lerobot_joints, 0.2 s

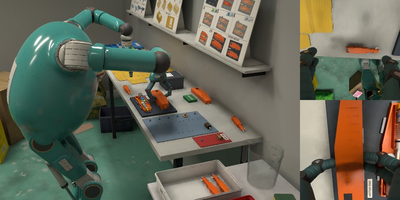R joints 98 24 -77 83 77 -98 -100, 468 -2 28, 1 -24 -97, -100 0 -1, 47, tips 0 -34 130, 12 30 131, -12 30 131. L joints 88 90 -70 132 -88 80 -26, 368 273 106, -1 0 -100, 0 -100 0, 126, tips 0 75 145, 12 -74 147, -12 -74 147. Torso joints 431. Base. Camera -22 -1415 661, 27 88 -39, 95 -30 -2
{"right_j1.pos": 97.8, "right_j2.pos": 24.1, "right_j3.pos": -77.1, "right_j4.pos": 83.4, "right_j5.pos": 77.2, "right_j6.pos": -97.8, "right_j7.pos": -100.2, "right_grip.pos": 37, "right_thumb_x.pos": 0.0, "right_thumb_y.pos": -33.6, "right_thumb_z.pos": 130.2, "right_index_x.pos": 11.5, "right_index_y.pos": 30.2, "right_index_z.pos": 130.8, "right_middle_x.pos": -11.5, "right_middle_y.pos": 30.2, "right_middle_z.pos": 131.0, "left_j1.pos": 87.5, "left_j2.pos": 89.8, "left_j3.pos": -69.8, "left_j4.pos": 132.5, "left_j5.pos": -87.6, "left_j6.pos": 79.7, "left_j7.pos": -26.0, "left_grip.pos": 100, "left_thumb_x.pos": 0.0, "left_thumb_y.pos": 75.1, "left_thumb_z.pos": 145.4, "left_index_x.pos": 11.5, "left_index_y.pos": -74.1, "left_index_z.pos": 146.5, "left_middle_x.pos": -11.5, "left_middle_y.pos": -74.1, "left_middle_z.pos": 146.5, "t1.pos": 430.8, "forward.pos": 0.0, "left.pos": 0.0, "turn_left.pos": 0.0}

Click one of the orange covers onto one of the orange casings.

{"right_j1.pos": 98.3, "right_j2.pos": 24.4, "right_j3.pos": -76.5, "right_j4.pos": 83.5, "right_j5.pos": 77.8, "right_j6.pos": -98.5, "right_j7.pos": -99.9, "right_grip.pos": 35, "right_thumb_x.pos": 0.0, "right_thumb_y.pos": -31.6, "right_thumb_z.pos": 130.2, "right_index_x.pos": 11.5, "right_index_y.pos": 28.2, "right_index_z.pos": 129.8, "right_middle_x.pos": -11.5, "right_middle_y.pos": 28.2, "right_middle_z.pos": 130.0, "left_j1.pos": 87.5, "left_j2.pos": 89.7, "left_j3.pos": -69.8, "left_j4.pos": 132.5, "left_j5.pos": -87.7, "left_j6.pos": 79.6, "left_j7.pos": -26.0, "left_grip.pos": 100, "left_thumb_x.pos": 0.0, "left_thumb_y.pos": 75.2, "left_thumb_z.pos": 145.4, "left_index_x.pos": 11.5, "left_index_y.pos": -74.1, "left_index_z.pos": 146.5, "left_middle_x.pos": -11.5, "left_middle_y.pos": -74.1, "left_middle_z.pos": 146.5, "t1.pos": 430.8, "forward.pos": -0.1, "left.pos": 0.0, "turn_left.pos": 0.0}
